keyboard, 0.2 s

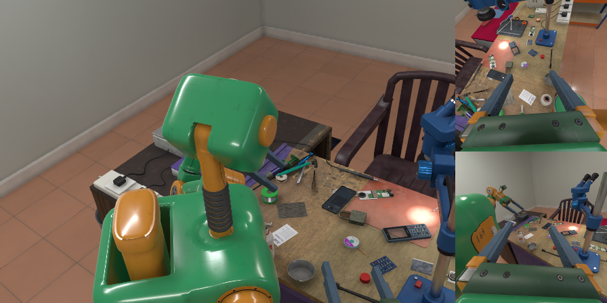R 157 670 533, -4 11 99, 97 25 1, 80. L 56 754 915, 72 66 -21, -30 3 -95, 80. Camera 1018, -5 59 81, 100 9 0

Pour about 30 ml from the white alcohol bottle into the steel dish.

R> a1 L> a21 f41 s4 i1 e5 j2
